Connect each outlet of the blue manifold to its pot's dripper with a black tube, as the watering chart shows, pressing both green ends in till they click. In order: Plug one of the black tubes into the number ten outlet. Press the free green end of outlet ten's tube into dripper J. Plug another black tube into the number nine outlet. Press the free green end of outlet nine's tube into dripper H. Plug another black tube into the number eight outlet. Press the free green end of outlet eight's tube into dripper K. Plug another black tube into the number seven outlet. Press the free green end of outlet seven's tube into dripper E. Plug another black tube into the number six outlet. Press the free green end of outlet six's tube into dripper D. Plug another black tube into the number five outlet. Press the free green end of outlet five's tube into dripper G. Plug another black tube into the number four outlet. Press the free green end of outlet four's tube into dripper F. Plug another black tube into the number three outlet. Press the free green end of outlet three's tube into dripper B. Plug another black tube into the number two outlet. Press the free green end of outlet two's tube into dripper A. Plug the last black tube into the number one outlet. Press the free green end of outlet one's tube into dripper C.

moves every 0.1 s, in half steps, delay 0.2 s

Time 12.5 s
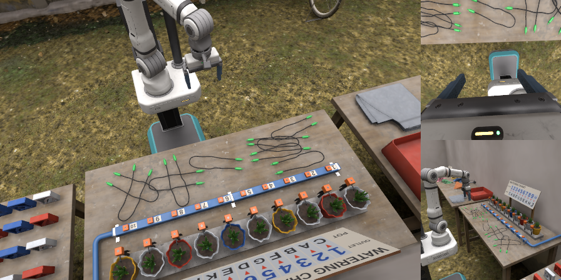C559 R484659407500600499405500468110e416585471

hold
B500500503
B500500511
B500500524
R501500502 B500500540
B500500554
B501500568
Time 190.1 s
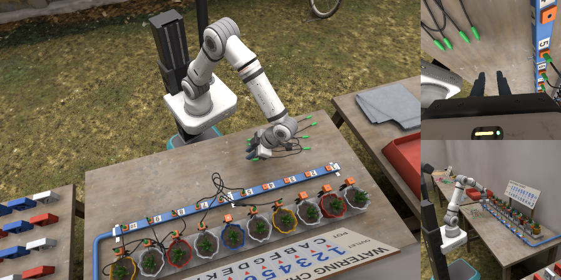C559 R530721361447585501498500400024e505619415

R532562517499474528500
R514546509499482519500
R502522504
R500506500498498501500
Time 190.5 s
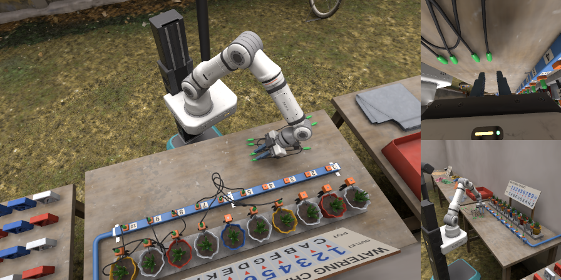C559 R538735366430571488518501402024e522630413

hold
hold
R500518500
R499536498
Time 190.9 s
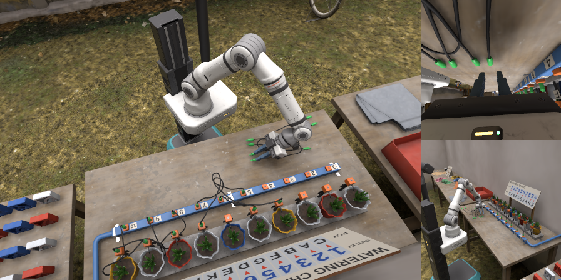C559 R538735365431571487518500402024e522630413

R501536497
R500526500
R500516500
R500508500
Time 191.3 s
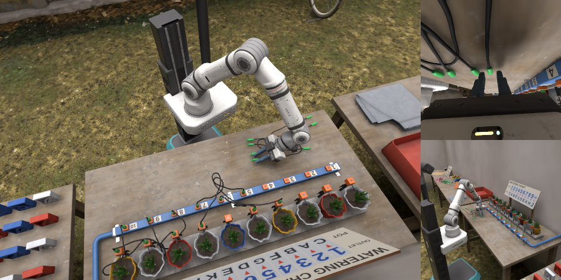C559 R538742365430571487518500402024e525634411

R500502500
hold
hold
R500500500500500500476
hold
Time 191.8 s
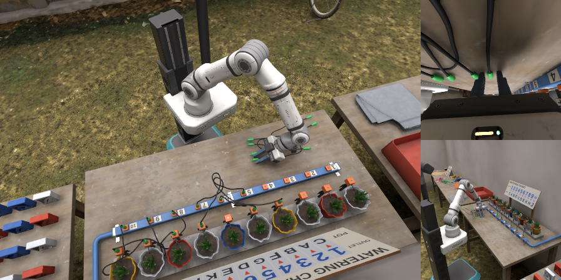C559 R538743365431571487518500402024e525634411

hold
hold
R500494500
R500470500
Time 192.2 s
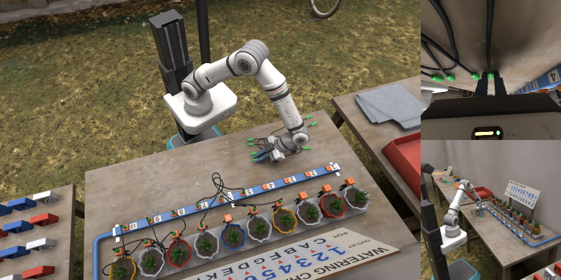C559 R538743365431571487518500402011e526634411

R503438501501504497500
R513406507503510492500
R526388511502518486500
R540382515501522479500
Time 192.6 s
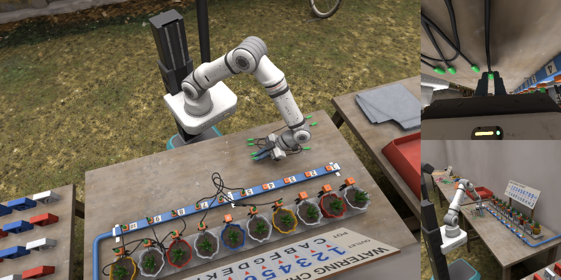C559 R539730366432573490515500401012e520628414

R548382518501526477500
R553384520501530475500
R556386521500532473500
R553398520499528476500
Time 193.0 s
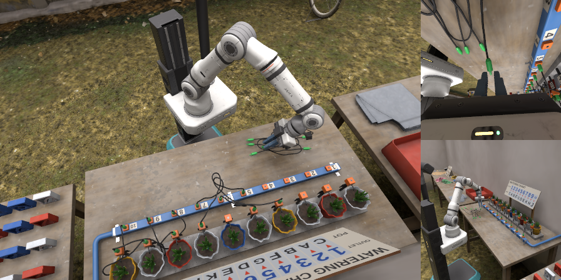C559 R548707369443582500499499400006e511620420

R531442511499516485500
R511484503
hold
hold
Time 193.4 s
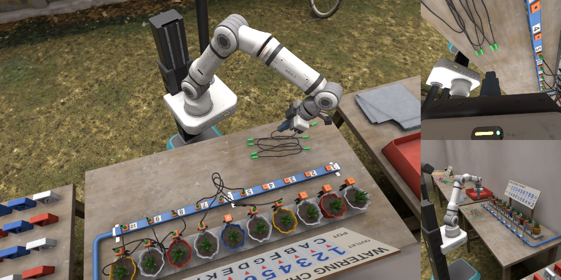C559 R556690372457590508483500401000e508618422

R478504498501498502540
R456514494501494506540
R443536489501490511540
R443558489501488515537
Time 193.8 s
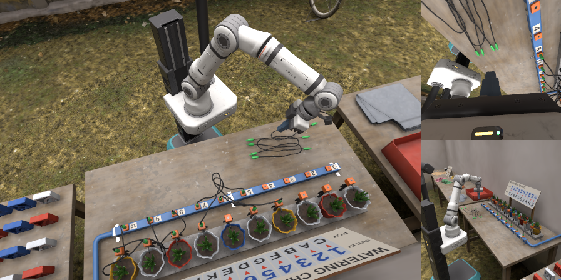C559 R553691372456589507484500401003e506617422

R450574490502486517500
R461582493502484517500
R473588496500484518500
R483588498499484519500
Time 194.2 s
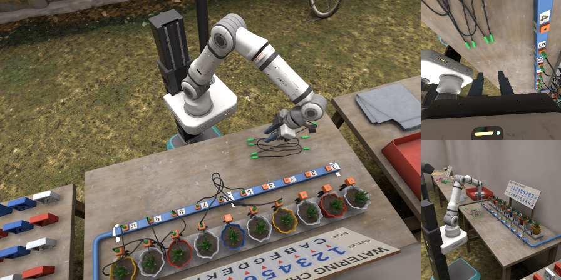C559 R542705369445584504493500400039e508619420

R487588498500484518500
R492586497499484516500
R496572500498488514500
R498554501498492510500
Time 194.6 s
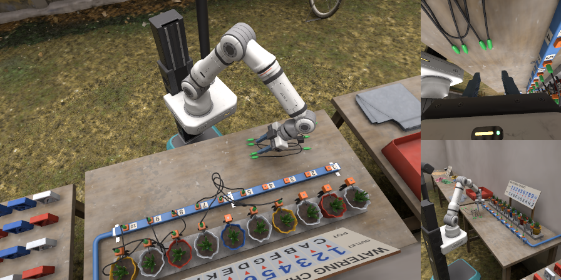C559 R538724369434575497505500400044e517626415

R500528500500494504500
R500508500
hold
hold
